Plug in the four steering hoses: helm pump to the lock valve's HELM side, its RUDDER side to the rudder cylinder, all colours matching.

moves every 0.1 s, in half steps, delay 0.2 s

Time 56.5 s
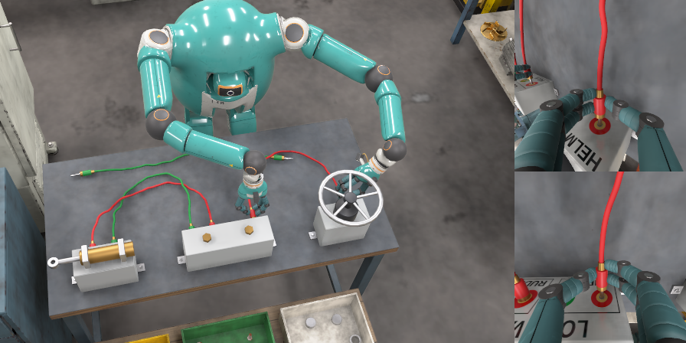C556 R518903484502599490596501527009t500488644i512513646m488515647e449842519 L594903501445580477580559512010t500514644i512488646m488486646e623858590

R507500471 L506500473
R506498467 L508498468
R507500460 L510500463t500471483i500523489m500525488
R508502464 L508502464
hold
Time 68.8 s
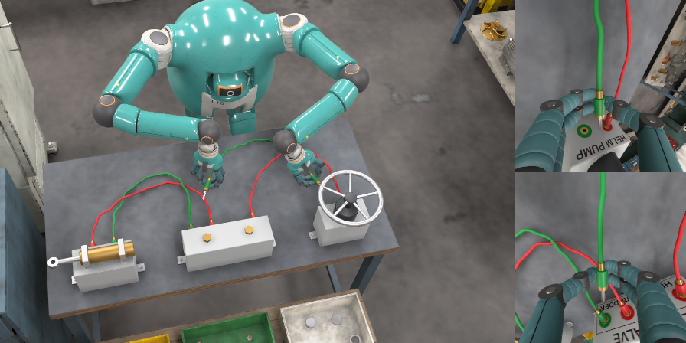C556 R485894503499600492599500483009t500488644i512513646m488516646e411833523 L569894512549587507578452541009t500513644i512488646m488486646e592826558

R555520457497466499500 L513526486511524491500
R532528469497470499500 L508528488509520492500
R517530480497474499500 L503526492506516493500
R508526488499482498500 L500520496505510496500
R502520495500488500500 L501514497503506497500
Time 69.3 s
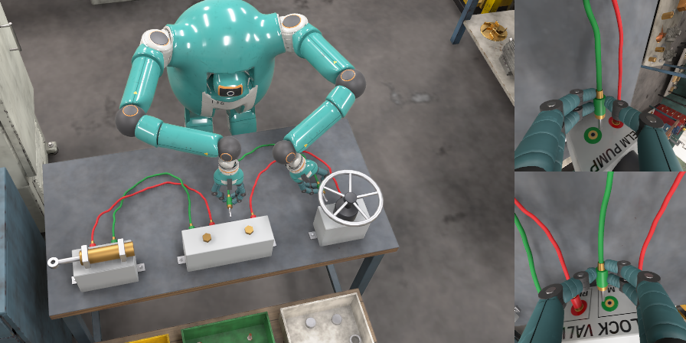C556 R500899491502599490599499514009t500488644i512513646m488516646e427838518 L573900507557582504580443519009t500513644i512488646m488486646e590830556

R498512496500492500500 L501508497501504497500
R499506498 L499506498
hold
hold
R500500500
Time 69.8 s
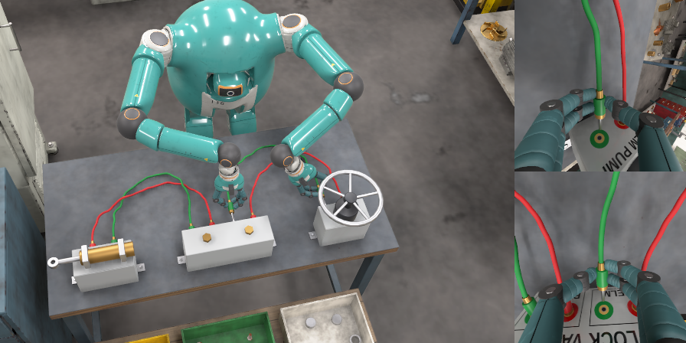C556 R501902490504599490597499522009t500488644i512513646m488516646e428841518 L573903507559581503580441514009t500513644i512488646m488486646e589832555

hold
R501500497 L501498497
R503500486500498500500 L503498488503502501500
R502500475500496500500e511496500 L505500476503504501500
R504500474e513494499 L506502473
R506500478 L505500476
R506502482 L505500481
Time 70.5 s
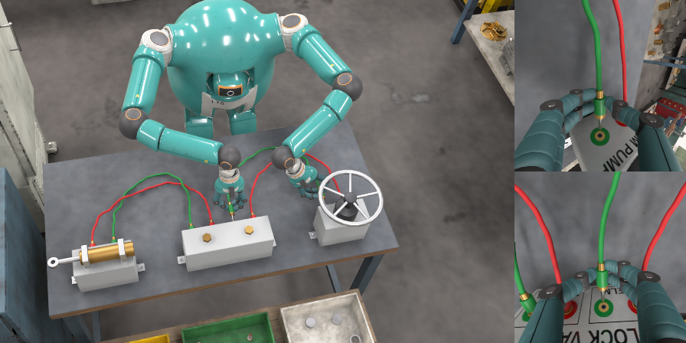C556 R501903487504599490597499523009t500488644i512513646m488516646e429841518 L574903504559581503580441512009t500513644i512488646m488486646e588832554

R504498483 L504498483500502500500
R502500488 L502500488
R501500493 L501500491
R500500496 L500500496
hold
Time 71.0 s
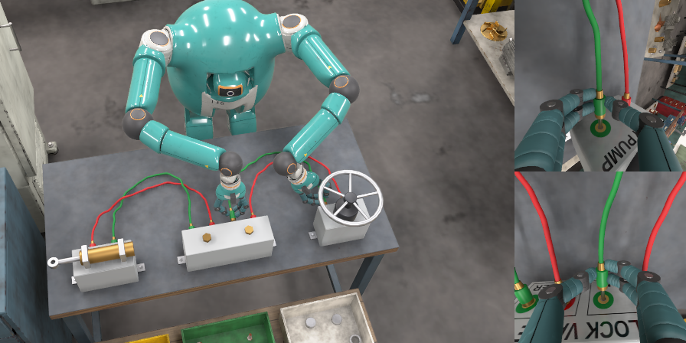C556 R502903482504599490597499524009t500488644i512513646m488516646e432841518 L575903499559581503580441512009t500513644i512488646m488486646e586833553

hold
R503500492 L501500491
R504500483 L504500483
R504500479 L504500479
R504498474 L505498476500500500500
